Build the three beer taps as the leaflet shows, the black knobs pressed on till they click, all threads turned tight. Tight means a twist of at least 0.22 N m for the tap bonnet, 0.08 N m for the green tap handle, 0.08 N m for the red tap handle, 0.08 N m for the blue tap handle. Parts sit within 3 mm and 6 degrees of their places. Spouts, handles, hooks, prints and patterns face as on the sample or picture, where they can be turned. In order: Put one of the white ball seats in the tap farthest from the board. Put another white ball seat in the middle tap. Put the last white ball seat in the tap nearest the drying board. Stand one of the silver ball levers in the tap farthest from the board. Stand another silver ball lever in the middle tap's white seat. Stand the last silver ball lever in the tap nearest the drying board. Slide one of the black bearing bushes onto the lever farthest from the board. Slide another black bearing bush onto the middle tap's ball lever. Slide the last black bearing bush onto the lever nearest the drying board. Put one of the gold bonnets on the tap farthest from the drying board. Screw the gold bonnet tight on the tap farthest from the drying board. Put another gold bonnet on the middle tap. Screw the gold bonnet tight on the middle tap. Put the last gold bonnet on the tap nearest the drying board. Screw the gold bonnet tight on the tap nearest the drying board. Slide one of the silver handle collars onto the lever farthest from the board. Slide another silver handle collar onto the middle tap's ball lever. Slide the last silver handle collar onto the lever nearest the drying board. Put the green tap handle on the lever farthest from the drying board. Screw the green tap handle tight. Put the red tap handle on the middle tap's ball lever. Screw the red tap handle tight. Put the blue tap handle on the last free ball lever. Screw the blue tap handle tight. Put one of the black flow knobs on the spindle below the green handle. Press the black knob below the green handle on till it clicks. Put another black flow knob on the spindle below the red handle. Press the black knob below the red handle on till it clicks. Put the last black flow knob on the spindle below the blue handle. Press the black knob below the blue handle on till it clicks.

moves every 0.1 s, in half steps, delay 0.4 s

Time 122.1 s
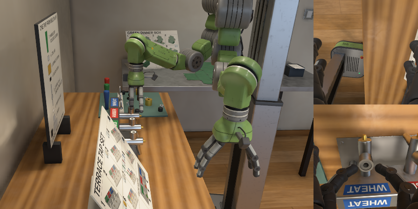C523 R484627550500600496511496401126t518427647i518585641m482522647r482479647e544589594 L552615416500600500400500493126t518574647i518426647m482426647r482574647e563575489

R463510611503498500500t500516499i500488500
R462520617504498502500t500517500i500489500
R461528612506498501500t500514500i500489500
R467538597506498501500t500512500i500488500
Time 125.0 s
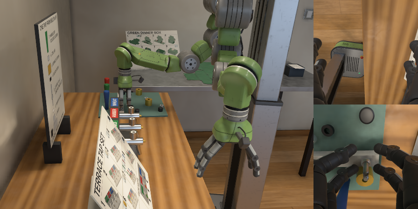C523 R469647593500600500514500401024t518480647i518520646m482520646r482480647e544595608 L552615416500600500400500493126t518574647i518426647m482426647r482574647e563575489

Rt500505500i500495500m500496500r500505500
Rt500505500i500495500m500496500r500505500
Rt500505500i500495500m500496500r500505500
Rt500505500i500495500m500496500r500505500
Rt500505500i500495500m500496500r500505500
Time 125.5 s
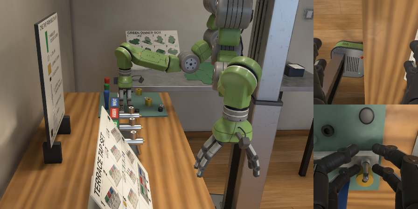C523 R469647593500600500514500401015t518485647i518516647m482517646r482484647e544595608 L552615416500600500400500493126t518574647i518426647m482426647r482574647e563575489

Rt500505500i500495500m500496500r500505500
Rt500505500i500495500m500501500r500501500
Rt500504500i500495500m500501500r500500499
Rt500503498i500495497m500493497r500508496
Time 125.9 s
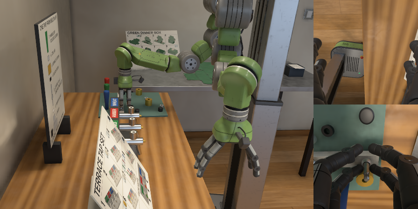C523 R469647593500600500514500401002t518491647i518510647m482513647r482489647e544595608 L552615416500600500400500493126t518574647i518426647m482426647r482574647e563575489

Rt500504497i500492496m500490496r500511496
R501498502t500502498i500496497m500493498r500507498
hold
hold
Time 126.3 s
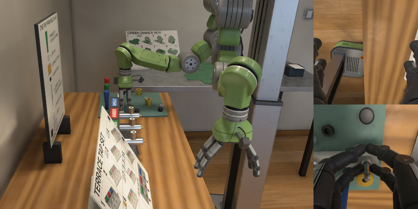C523 R469647593500600500514500401000t518494647i518507647m482513646r482490646e544595608 L552615416500600500400500493126t518574647i518426647m482426647r482574647e563575489

Rm500494498
R502496503
R502490503
R501480502
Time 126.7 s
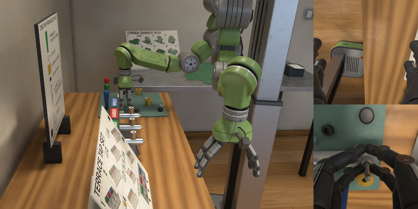C523 R469647593500600500514500401000t518494646i518507646m482512647r482491647e544595608 L552615416500600500400500493126t518574647i518426647m482426647r482574647e563575489

R503470500
R501468502
R501472502
R501484502
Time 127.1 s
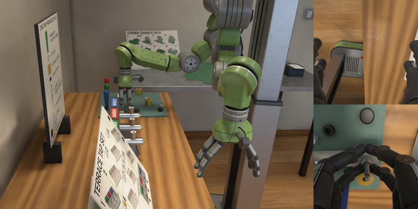C523 R469644593500600500514500401000t518494646i518507646m482512647r482491647e544594608 L552615416500600500400500493126t518574647i518426647m482426647r482574647e563575489

hold
R501498502
hold
R502496503
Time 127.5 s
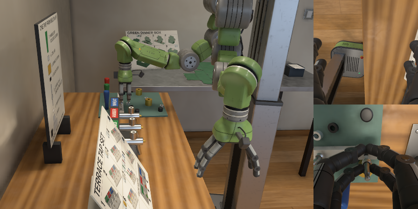C523 R469639593500600500514500401000t518494646i518507646m482512647r482491647e543592608 L552615416500600500400500493126t518574647i518426647m482426647r482574647e563575489

R502486503
R503472500
R508450491
R514430479
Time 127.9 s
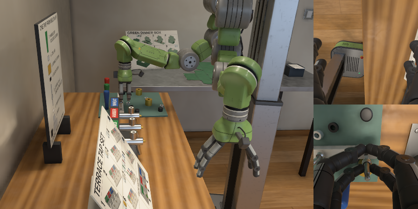C523 R469639593500600500514500401000t518494646i518507646m482512647r482491647e543592608 L552615416500600500400500493126t518574647i518426647m482426647r482574647e563575489

R524424453
R537434427
R548452409
R552470398
